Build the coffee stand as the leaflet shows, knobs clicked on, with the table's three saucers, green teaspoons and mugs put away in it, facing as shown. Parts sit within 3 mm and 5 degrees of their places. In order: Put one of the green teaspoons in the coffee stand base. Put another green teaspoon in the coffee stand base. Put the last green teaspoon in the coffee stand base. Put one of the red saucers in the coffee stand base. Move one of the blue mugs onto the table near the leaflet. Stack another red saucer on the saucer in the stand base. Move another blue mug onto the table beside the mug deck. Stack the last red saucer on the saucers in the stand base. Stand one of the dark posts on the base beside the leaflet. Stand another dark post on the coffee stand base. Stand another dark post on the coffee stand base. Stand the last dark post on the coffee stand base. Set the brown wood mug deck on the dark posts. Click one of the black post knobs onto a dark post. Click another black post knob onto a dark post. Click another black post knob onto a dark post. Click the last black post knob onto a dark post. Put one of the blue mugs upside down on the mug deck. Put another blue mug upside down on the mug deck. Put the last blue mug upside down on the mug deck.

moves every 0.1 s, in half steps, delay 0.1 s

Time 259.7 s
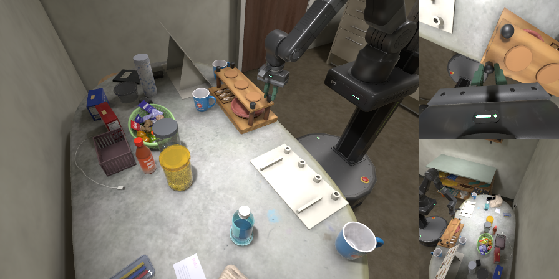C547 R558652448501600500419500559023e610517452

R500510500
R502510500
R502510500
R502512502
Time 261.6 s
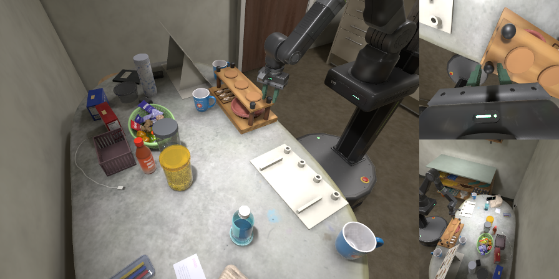C547 R558654448501600500419500559036e609518452

R502464498
R509444483496504504500
R522436452489514509500
R529446432481526514500
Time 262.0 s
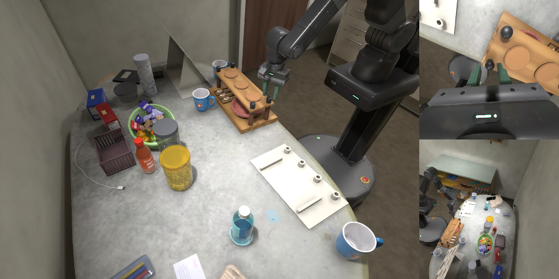C547 R559645445498600498421500561036e618511453

R525466432471540516500
R523482434465548517500
R526488428463550515500
R534490417461550511500
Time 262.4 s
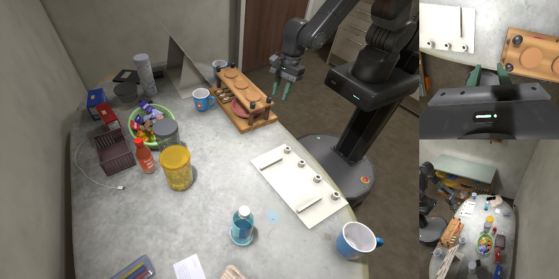C547 R564638430482596479443507582036e629506453

R537490409461550509500
R539492405460550505500
R541494405458550501500
R541494405458550499540
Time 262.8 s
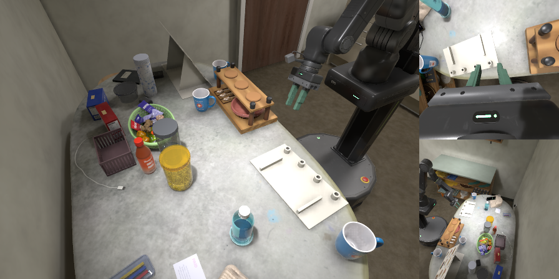C547 R572637409466586462477532592036e636505447

R540494403458550499540
R542494400456548497540
R542490398454546496540
R542490400454544496540
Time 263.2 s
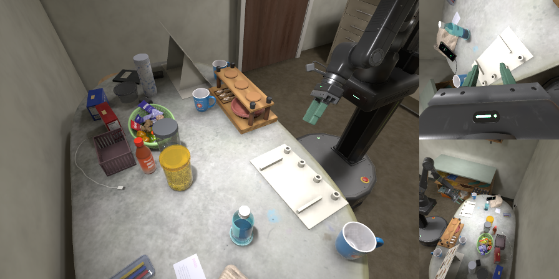C547 R581636388450572452511560579069e641508434

R541492406454544496528
R539492411452542496500
R537492413452540498500
R535492415450540498500
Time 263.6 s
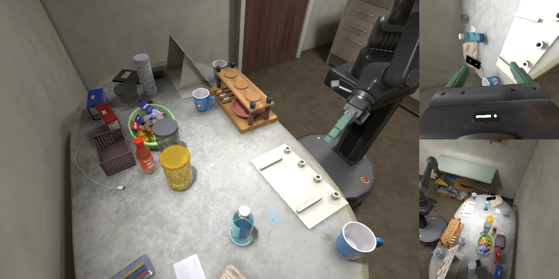C547 R590634367435555448535583544104e649514419

R536492419450540496500
R534492425450538496500
R533494429448536498500
R531494431446536498500
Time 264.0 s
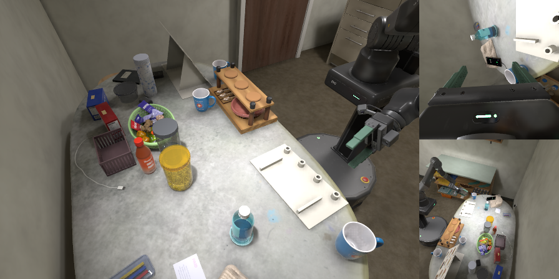C547 R597633349420538453544590498104e658524405

R531494433446536498500
R529496438448534498500
R529500440448534496500
R529506441446534496500
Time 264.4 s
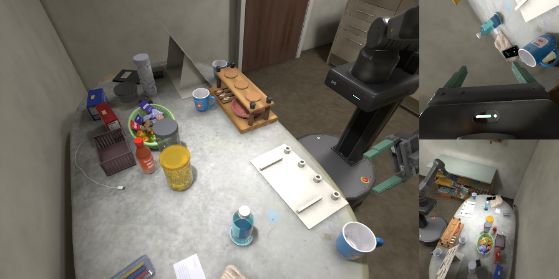C547 R604632334409522464538578451104e665535393

R528512446446534498500
R526520450446534498500
R523524456446534496500
R519530464448534496500
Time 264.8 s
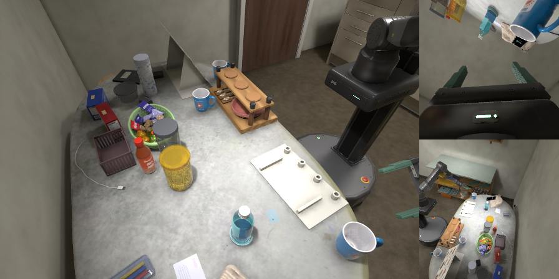C547 R610636321402512483521548415104e669552382

R518536471448534498500
R518554471452532498500
R520582468460526497500
R515602467470520498500
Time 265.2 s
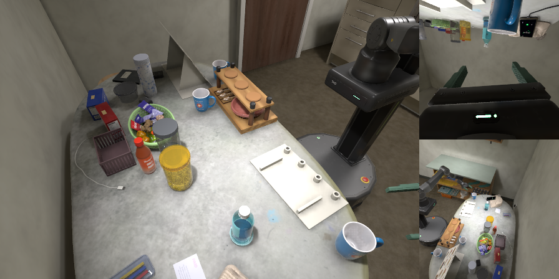C547 R614647314401512504497512401104e671573374

R506612469482510499500
R492598479492504499500
R477562490
R474528496
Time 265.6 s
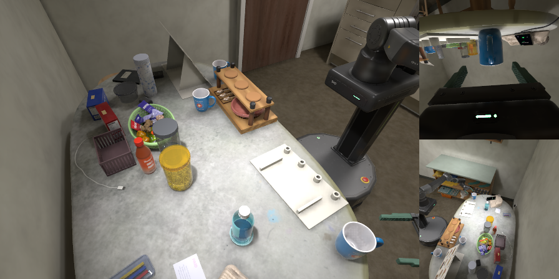C547 R614670308402514511489500401104e670597370

R486508501
R498500502500498500500
hold
R500498502
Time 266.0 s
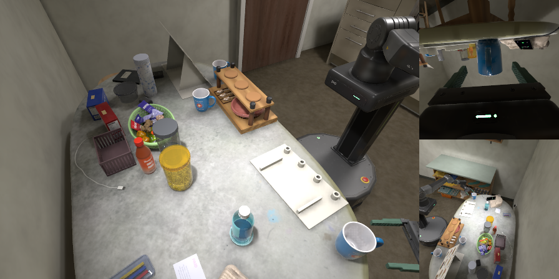C547 R612672307401514510490500401104e669598370

R492500503
R476502506
R462502507
R452504508
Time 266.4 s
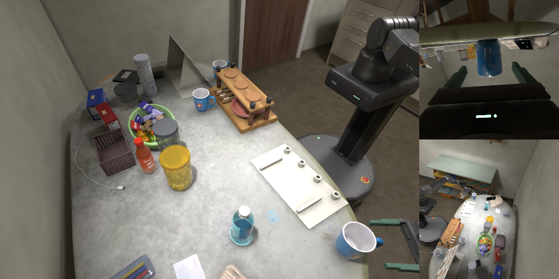C547 R608672308401514510490500401104e666598370

R448504508
R448504508
R458504507
R468502505
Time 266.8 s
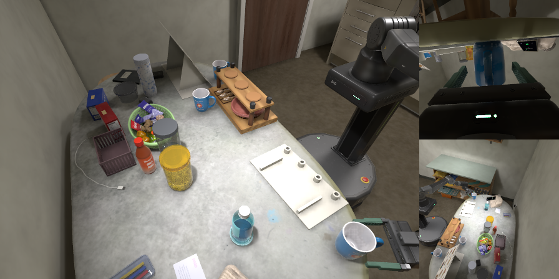C547 R597674309401514510490500401104e659599371

R482500503
R492498503
hold
hold
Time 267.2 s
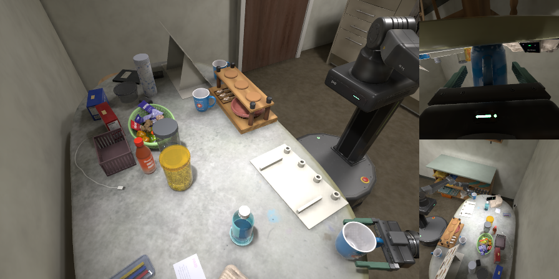C547 R593674309401514510490500401104e658600371

R502498502500500500460
R502498502500500500460
R500498502498500500460
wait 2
R502496504500500500460
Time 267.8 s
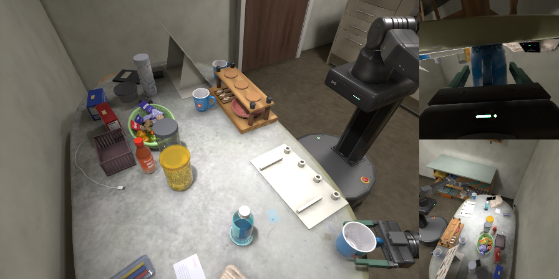C547 R593674309401514510490500401077e658600371

R502496502500498500490
R500496502500498500490
R500496502500500500490
hold
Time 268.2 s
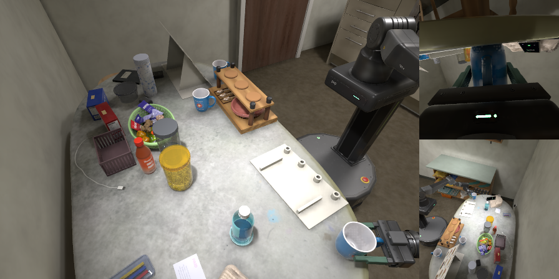C547 R593674309401514509491500400077e658599371

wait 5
R502496502
hold
hold
hold
R500476504
R501454508502500500500
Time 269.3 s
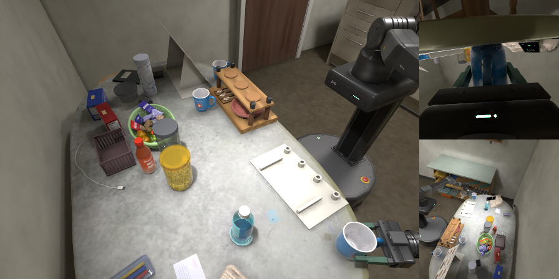C547 R593674309401514510490500400077e658597371

R496438526512498499500
R490432547522494498500
R485426565530490496500
R486424577536490495500
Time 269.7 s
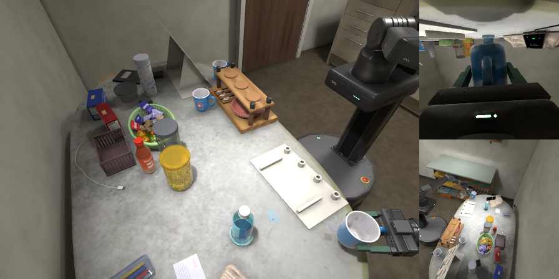C547 R592661316401514507494512401077e656576374

R485418585542488497500
R481414592544488497500
R478416598546486496500
R478420602550486498500
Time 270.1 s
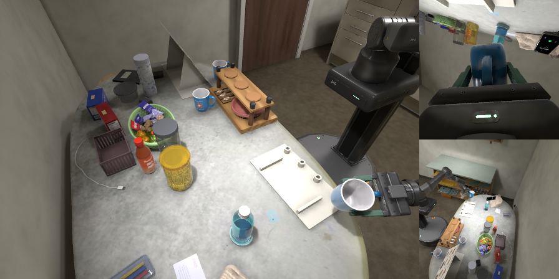C547 R588643335401517502505543410077e654549385

R478428608552484500500
R477438612554482500500
R475452616556482502500
R475464620558482501500
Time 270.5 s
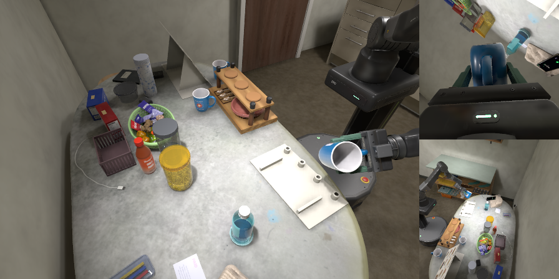C547 R582629359402518495517575436077e651530400

R474478624558480503500
R474488626559480505500
R474496626559480507500
R474498626559480509500
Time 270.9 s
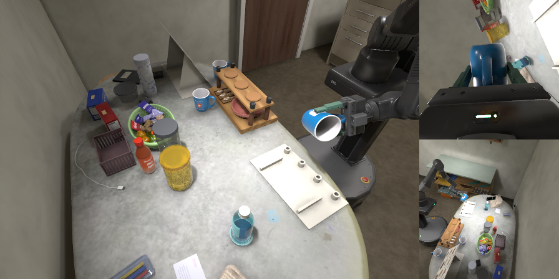C547 R576625386403519488521595479077e645521411

R474498626559480509500
R474498626559480511500
R474498626559478513500
R474500626559478513500
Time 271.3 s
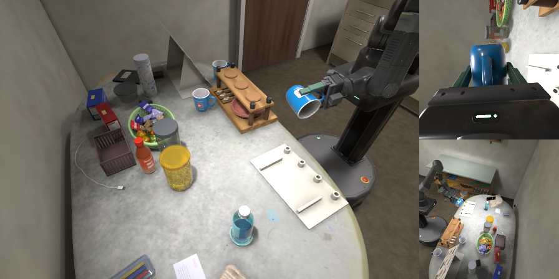C547 R570625414404519480514595527077e632521419

R476502624557480516500
R475506620553482516500
R479510610547482516500
R482512600543484515500
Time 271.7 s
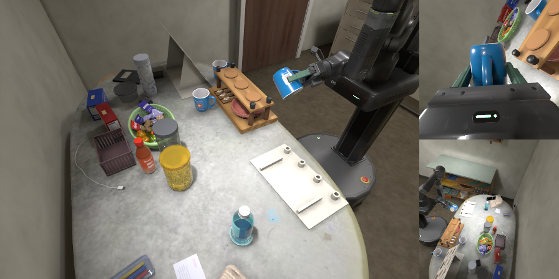C547 R565626441406519473497575566077e607528432

R483514592541486515500
R483516586539486515500
R485518583537486515500
R484520581535486515500
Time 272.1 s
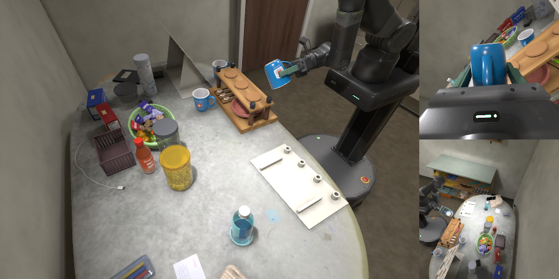C547 R560630461407518468481550585077e589535460

R485522583535486515500
R485524583537486517500
R485526583537486517500
R484524581535486517500
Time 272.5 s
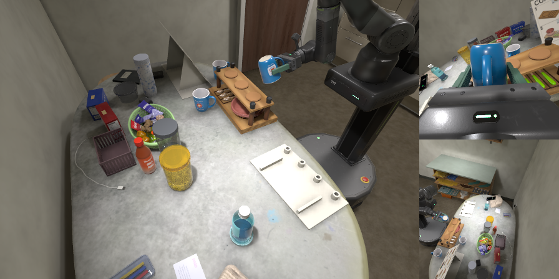C547 R556636479408516463467521592077e584540494

R489518565529490514500
R495512542519494509500
R497504518508496505500
hold
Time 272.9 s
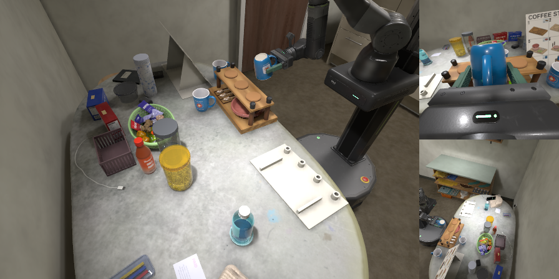C547 R554640492410516460459501591077e587542511

hold
hold
hold
hold
R504498496
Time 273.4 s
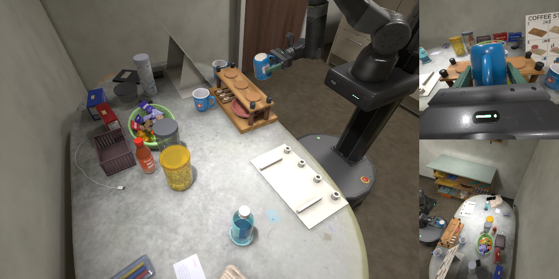C547 R554640492410515459459500591077e587542511

hold
R502498496
R502498498
hold
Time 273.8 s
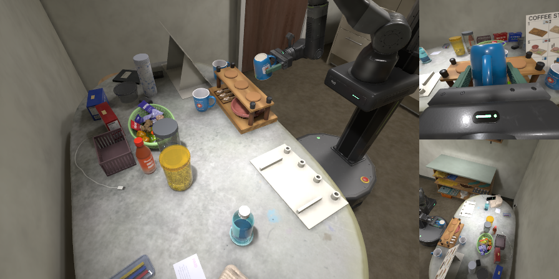C547 R554640492410515459459500591077e587543510

hold
R487498493498500506500
R471498484495500512500
R456496477492500521500
R448494474490500525500
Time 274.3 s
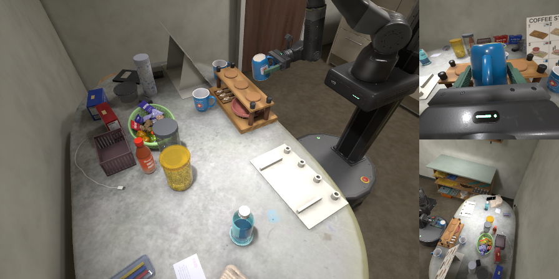C547 R549640489409508459459500591077e582548506

R444496472488500525500
R444498472488500525500
R446500474491500519500
R450502476
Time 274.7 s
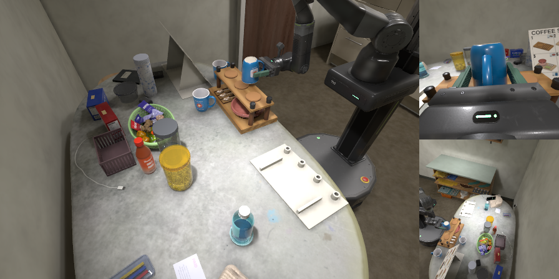C547 R536640484410488459459500591077e574558496

R469510484498502502500
R489520493500502502500
R500522498
R502516500
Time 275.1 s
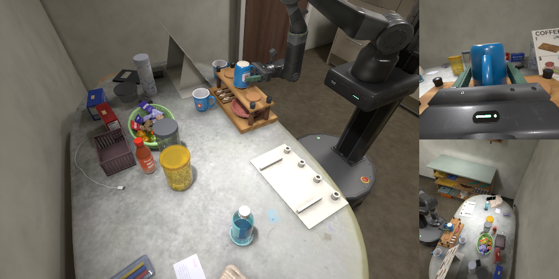C547 R530643481410485460459500591077e572563492

R502506500
R502500498
hold
hold
R502498500
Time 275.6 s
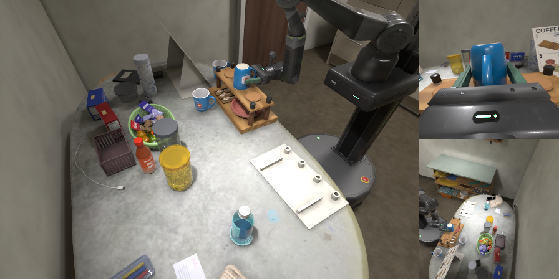C547 R530645481410485460459500591077e571564492

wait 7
R502498500500500500511
hold
hold
hold
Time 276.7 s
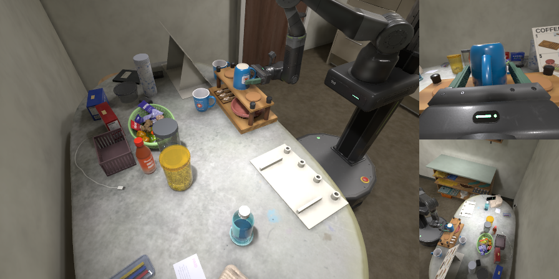C547 R530645481410485460459500591088e571564492

R508498499
R527504508
R552508520
R581512536
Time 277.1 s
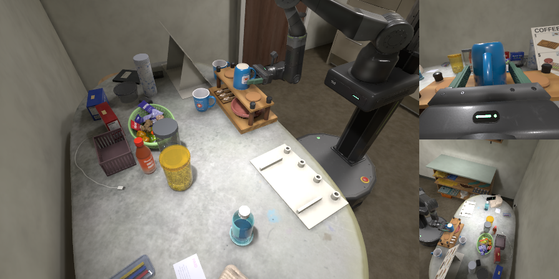C547 R535646483410486460459500591088e571566496

R596514547506500502500
R579512556523500510500
R549508562541502517500
R521504561554502522500
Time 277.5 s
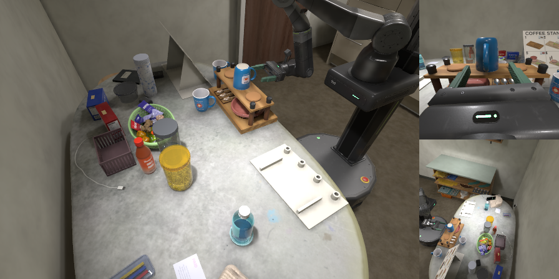C547 R551649495410487459461482590088e577570521

R504500556558502523500
R494498553558502525500
R492500553558500525500
R492500553558500525500
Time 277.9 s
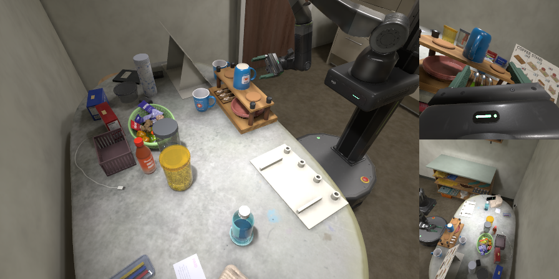C547 R551649508412489454470438573088e587566536

R492500553558502525516
R490500551556502528500
R490500551556500528500
R492500553556500528500
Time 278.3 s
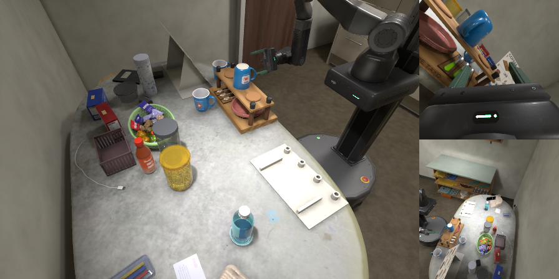C547 R548649520413492451487408538104e595564545

R492498553557500530500
R492498551555500530500
R492500551555498530500
R490502551555498530500
